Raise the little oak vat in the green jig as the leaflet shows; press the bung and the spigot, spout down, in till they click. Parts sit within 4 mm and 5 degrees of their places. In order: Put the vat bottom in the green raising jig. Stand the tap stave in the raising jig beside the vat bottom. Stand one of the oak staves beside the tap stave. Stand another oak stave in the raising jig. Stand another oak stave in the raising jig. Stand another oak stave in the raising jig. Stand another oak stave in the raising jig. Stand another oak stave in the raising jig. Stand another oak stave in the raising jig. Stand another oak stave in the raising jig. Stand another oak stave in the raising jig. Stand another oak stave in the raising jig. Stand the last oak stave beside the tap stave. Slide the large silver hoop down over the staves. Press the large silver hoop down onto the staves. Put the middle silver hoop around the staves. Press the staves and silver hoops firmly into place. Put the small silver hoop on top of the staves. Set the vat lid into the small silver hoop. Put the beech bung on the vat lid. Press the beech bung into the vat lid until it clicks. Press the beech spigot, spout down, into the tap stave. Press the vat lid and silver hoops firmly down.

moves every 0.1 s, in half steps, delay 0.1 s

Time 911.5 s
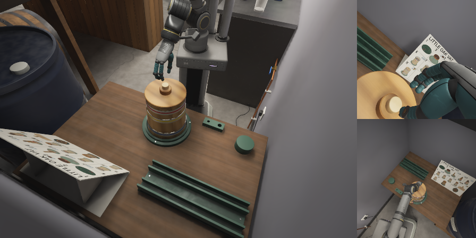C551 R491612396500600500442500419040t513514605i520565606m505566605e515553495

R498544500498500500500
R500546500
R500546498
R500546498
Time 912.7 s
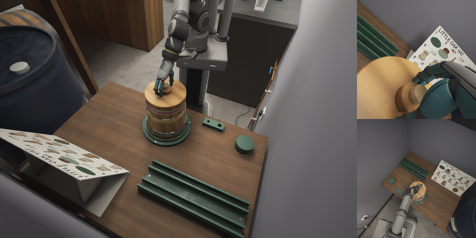C551 R491629396500600500442500419060t513503605i520575606m506575605e512554492

Rt500511500i500490500m500490500
Rt500504500i500496500m500495500
Rt500499500m500499500
Rt501507499i500497499m500496499
Rt501515498i499493499m500493498
Rt501520496i499491498m500490497
R498502500t501518497
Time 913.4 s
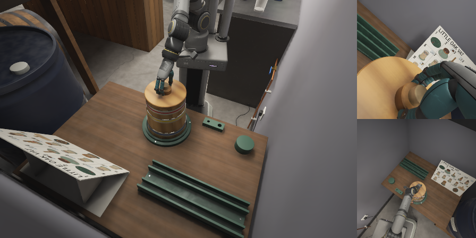C551 R491629396500600500442500419040t513513604i520565605m506566605e512555492

R498504500t501520496i499489498m499488497
R497504504
R497504508i499490499
R496504510
R496504512
R496504514
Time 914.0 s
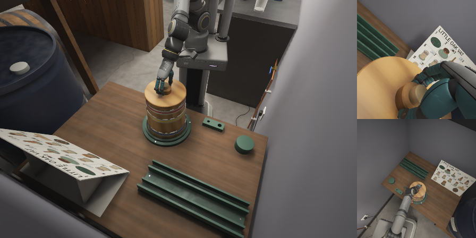C551 R491629396500600499442500419040t513513604i520565605m505565605e513554492

R496504514
hold
hold
R496504510
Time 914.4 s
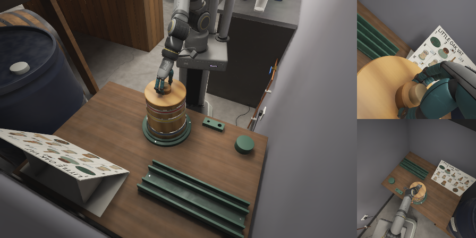C551 R491629397500600499442499418040t514514604i521566606m505566605e513554493

Rt499517497i498488498m500487497
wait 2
R496504512
hold
R496502510
R497502504
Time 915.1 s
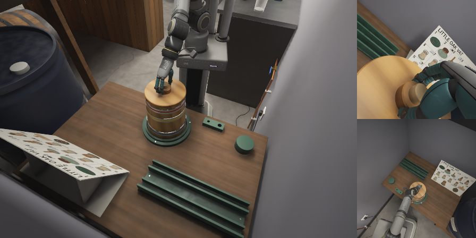C551 R491629398500600499442499418040t514515604i521567606m506567606e514553494

R498500498
R499500496t499513498i499490499m500490498
Rt500505500i500497500m500497500
R498500498t501500500i500501500m500501500
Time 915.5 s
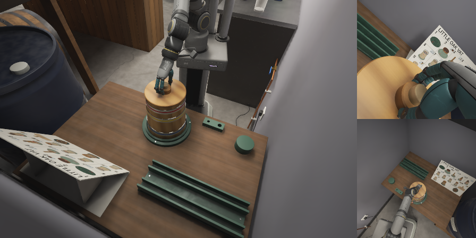C551 R491629397500600499442500419040t514514605i521566606m506566606e513554493

Rt500499500i500502500m500502500
Ri500503500m500502500
Rt500499500i500503500m500503500
Rt500494500i500506500m500505500
Rt499489500i499507500m500507500
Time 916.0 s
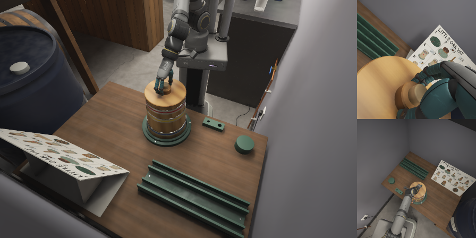C551 R491629397500600500442500419046t514511605i521570606m506570606e513554493

Rt499492500
Ri499502500
R500496500
R500480500
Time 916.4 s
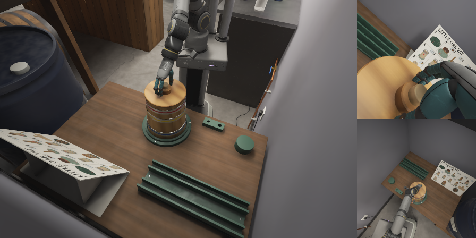C551 R491629397500600500442500419061t513503605i520576606m506576606e513554493

R500460498
R501444496
R499436494
R499436494
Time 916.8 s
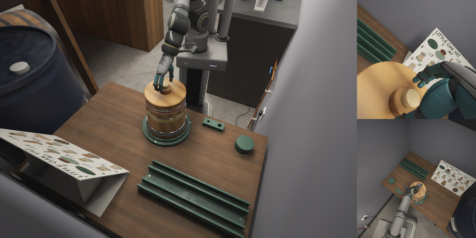C551 R491623396500600500442500419061t513502605i520576606m506576606e514553494

R499442494
R501460496
hold
hold
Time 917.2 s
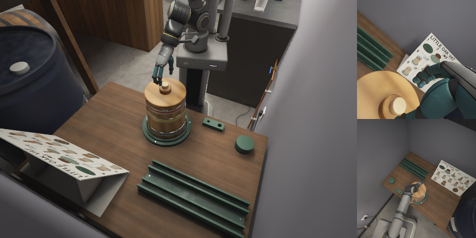C551 R491614396500600500442500419061t513502605i520576606m506576606e514553495

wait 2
Ri500502499
Rt500491499i500511497m499506498
Rt500480495i499523492m499517495
Rt499472489i498527488m498526490
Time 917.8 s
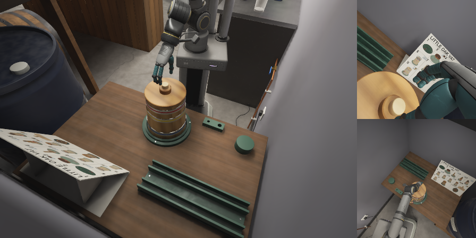C551 R491614396500600500442500419065t513501605i520579605m506577605e515553495

Rt499475487i498524487m498526489
Rt499485489
Rt501493493m499511493
Rt501497496m500505496
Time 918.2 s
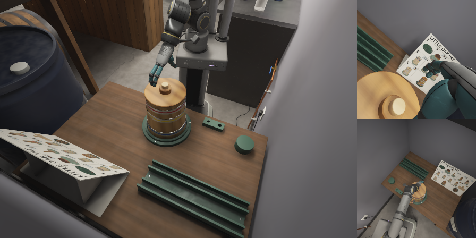C551 R491614396500600500442500419081t512470592i518609591m503607594e515553495

hold
R512498504493504507500t500504503i500494504m500495504
R535496508481512517500i500494505m500495504
R564494516467522531500m500495504
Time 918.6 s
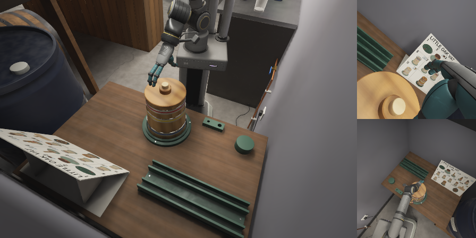C551 R491614396500600499441499419081t513469590i518609591m503610592e515552496

R588494522455530541500t500502503i500495504m500495504
R599498524446534548500t500502502
R600510520439538555500
R593526515432540558500t500503502
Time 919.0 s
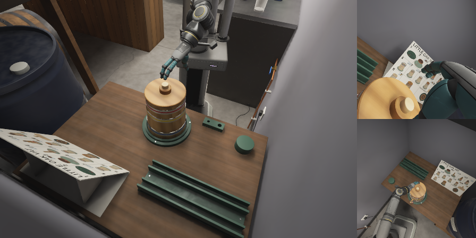C551 R503613399477595480433470432081t513474594i518602596m503603597e527549501

R578554506430538558500t500501500i500498501m500499500
R558582503433534554500t500505502i500495502m500497501
R538606502441532549500t500501500i500499500m500499500e516624310
R524616502448530546500t500505503i500497502m500498501e555640335
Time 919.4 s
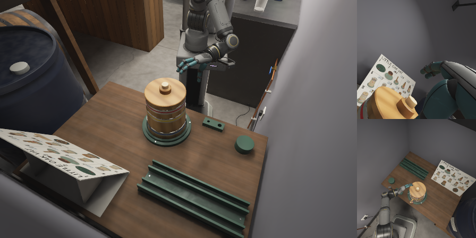C551 R516622400440566456440426471081t513477596i518598598m503600598e525561475

R514612502455528541500t500509505i500494503m500497501e579638373
R510596504464522537500t500513506i500491504m500495502e585624412
R506560503476514525500t500497498i500505497m500502499e560584451
R502530502t500492496i500508496m500504499e534542479
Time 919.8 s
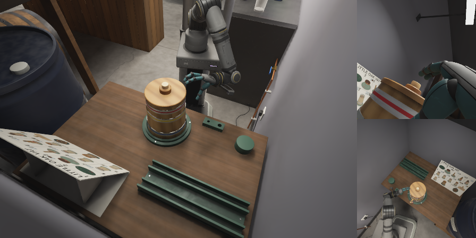C551 R518639400420539454456410500081t513487601i518592601m503597600e538582457

hold
hold
hold
R496500499t500499499i500501499m500501499
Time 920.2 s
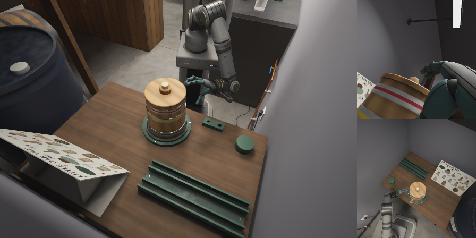C551 R518641400418534454459409504081t513478597i518601597m503601598e539583456

R488502496t500498499i500502499m500502499
R479506491e502504498
R472510487e505506497
R470512485e507506497
R470512485e507508497
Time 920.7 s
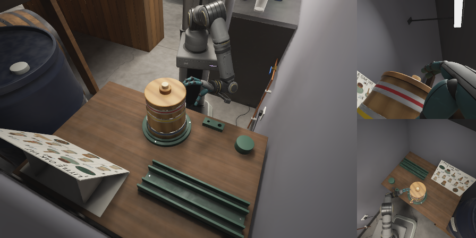C551 R515642399418535454459409503081t513476596i518603596m503603597e540584456

R470512485e505510497
R470512485e505510497
R470512485500500500500t500503501i500496502m500497502e505510497
R476508488500500502500i500497501m500498500e509508497
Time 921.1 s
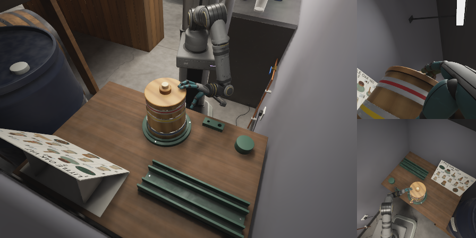C551 R511644397418535454459409504081t513476596i518603596m503603597e540585456

R481506493t500509504i500493503m500496501e511508498
R488502496t500503502i500497502m500495503e512502500
R494500499t500503503m500498502e514498504
R496498499i500502499m500501500e515496504
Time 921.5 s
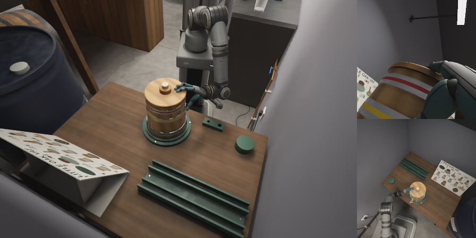C551 R507645395418533454461408504081t513481598i518598599m504600599e542586455

R496498499t500509503i500496501m500498500e513496506
R496496499500500498500t500514504i499493503m500495501e510496504
R498496502t500510503i499494503m500496501
Rt499511504i500494503m500494502
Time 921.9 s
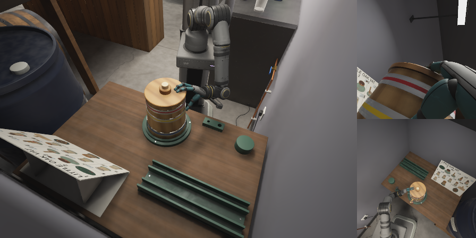C551 R508645395418534454460408503081t513483599i518596599m504600599e544586456

R496496501t498511504i500494503
R496496501500500498500t498509503i500496502
R496496501t498506502i500498501m500498501
Rt498503501i500501500m500499501
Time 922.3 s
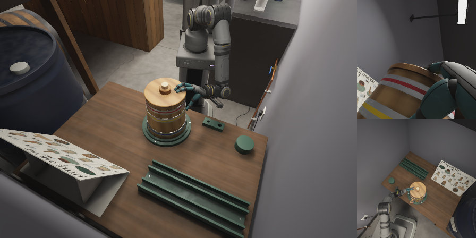C551 R508644395418535454459409503081t514484600i518594601m504598600e544585456

Rt499504501i500499500m500498501
Rt499506502i500498501m500497501
Rt499508502i500496501m500496501
Rt499509503
R496500499i500496501m500496501
Rt498508503
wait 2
